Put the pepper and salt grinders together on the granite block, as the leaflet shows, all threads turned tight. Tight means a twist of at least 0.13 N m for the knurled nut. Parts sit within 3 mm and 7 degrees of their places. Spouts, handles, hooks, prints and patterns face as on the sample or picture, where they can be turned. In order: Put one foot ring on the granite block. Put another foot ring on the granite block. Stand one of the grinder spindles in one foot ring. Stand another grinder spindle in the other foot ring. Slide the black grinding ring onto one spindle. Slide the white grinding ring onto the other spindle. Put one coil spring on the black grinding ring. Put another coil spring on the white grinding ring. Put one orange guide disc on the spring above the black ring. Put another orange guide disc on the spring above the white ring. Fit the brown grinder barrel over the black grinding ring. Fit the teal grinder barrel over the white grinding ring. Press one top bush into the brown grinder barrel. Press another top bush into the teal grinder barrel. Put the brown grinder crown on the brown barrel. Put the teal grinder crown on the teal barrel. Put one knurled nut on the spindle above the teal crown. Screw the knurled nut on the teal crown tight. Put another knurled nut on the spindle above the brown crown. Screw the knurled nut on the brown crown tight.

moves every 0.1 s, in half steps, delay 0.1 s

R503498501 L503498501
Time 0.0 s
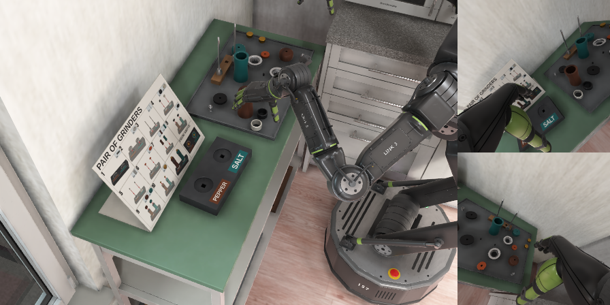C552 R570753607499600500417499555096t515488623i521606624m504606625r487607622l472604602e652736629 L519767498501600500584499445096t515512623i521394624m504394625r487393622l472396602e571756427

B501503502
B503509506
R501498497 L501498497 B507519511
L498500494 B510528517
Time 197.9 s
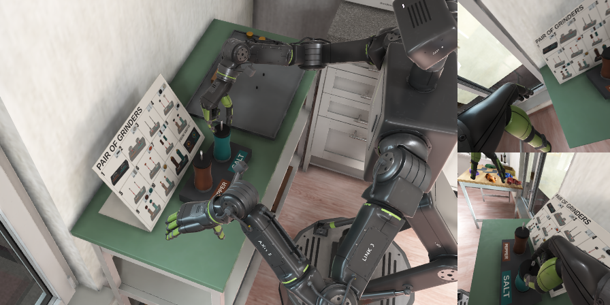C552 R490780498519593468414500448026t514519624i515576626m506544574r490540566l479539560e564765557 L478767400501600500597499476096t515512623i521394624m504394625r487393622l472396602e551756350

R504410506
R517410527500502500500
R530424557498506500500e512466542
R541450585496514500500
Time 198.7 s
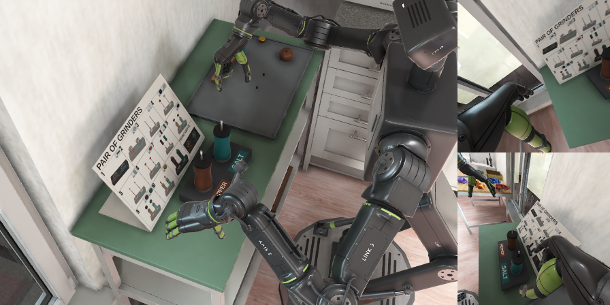C552 R501757520514592463408498461051t515502624i515591626m506544574r490540566l479539560e573757573 L478767400501600500597499476096t515512623i521394624m504394625r487393622l472396602e551756350

R552516600496526500500
R552522598496526500500
R552526596496526498500
R550528596496526498500
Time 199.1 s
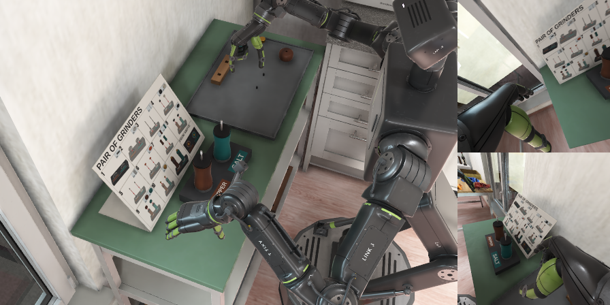C552 R511761542505591458402497481051t515502624i515591626m506544574r490540566l479539560e595758584 L478767400501600500597499476096t515512623i521394624m504394625r487393622l472396602e551756350

R550532594496526500500
R552536594496526500500
R551538592496526500500e594482507 L502498500
R549542590496528500500e582496495
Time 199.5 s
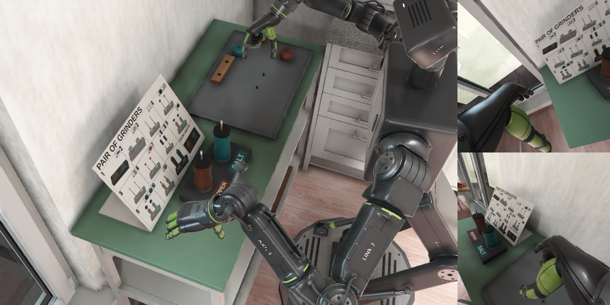C552 R522768563496589455400496501051t515502624i515591626m506544574r490540566l479539560e618754590 L478767400501600500597499476096t515512623i521394624m504394625r487393622l472396602e551756351

R549546588496526498500e568512485
R549548588496526498500
R549552588496526500500
R549554586496526500500
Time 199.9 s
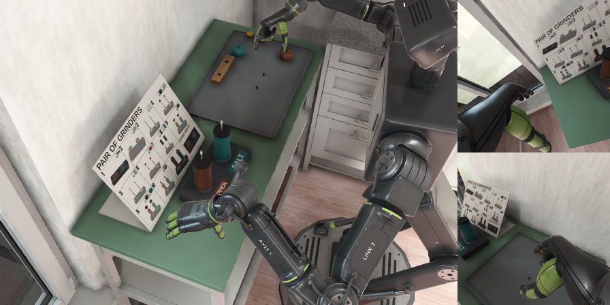C552 R532778583487587453402497521051t515502624i515591626m506544574r490540566l479539560e634756587 L478767400501600500597499476096t515512623i521394624m504394625r487393622l472396602e551756351

R547556582496526498500
R545558580498528498500
R545560580498526500500
R545562578496524500500
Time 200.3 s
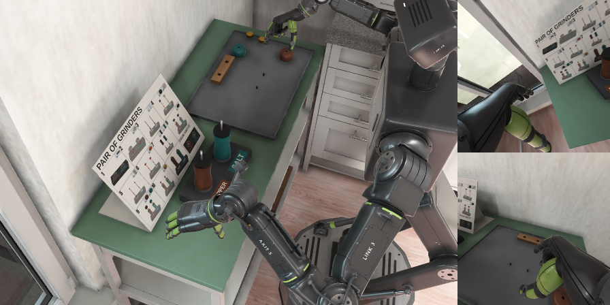C552 R542790602477586454409498541051t515502624i515591626m506544574r490540566l479539560e641764581 L478767400501600500597499476096t515512623i521394624m504394625r487393622l472396602e551756351

R543564574498520500500
R536560565500514498500
R528552551500508500500
R517540531500504500500
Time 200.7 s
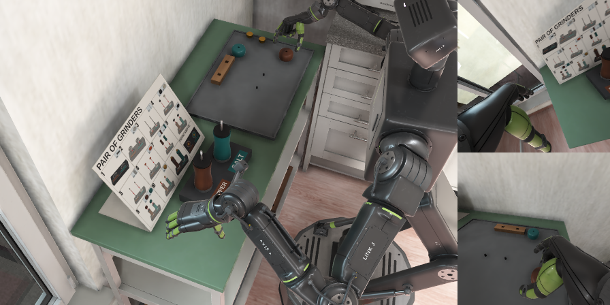C552 R551804619471585456416499554051t515502624i515591626m506544574r490540566l479539560e642768578 L478767400501600500597499476096t515512623i521394624m504394625r487393622l472396602e551756351

R509528514
R504514504
R502506502
hold
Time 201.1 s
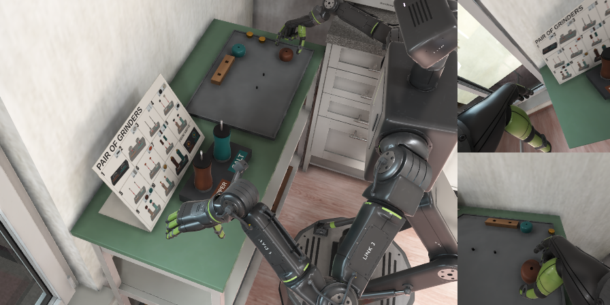C552 R554811624470585456417500556051t515502624i515591626m506544574r490540566l479539560e639770577 L478767400501600500597499476096t515512623i521394624m504394625r487393622l472396602e551756351

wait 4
R500498498
hold
hold
hold
R498512498t500506500i500496500
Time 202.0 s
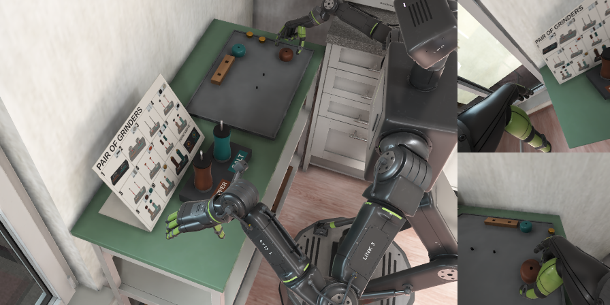C552 R553812624470585456417499556051t515502624i515591626m506544574r490540566l479539560e639770577 L478767400501600500597499476096t515512623i521394624m504394625r487393622l472396602e551756351

R496526500
R498530502t500506500i500496500
R500524502t500505500i500496500
R502514498t500505500i500496500
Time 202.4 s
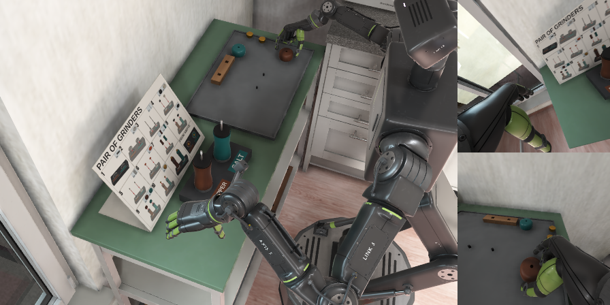C552 R553817624470585456417499555043t515507624i515587626m506544574r490540566l479539560e637772577 L478767400501600500597499476096t515512623i521394624m504394625r487393622l472396602e551756351

R502504498t500505500i500496500
Rt500504500i500496500
Rt500504500i500496500
Rt500503500i500496500
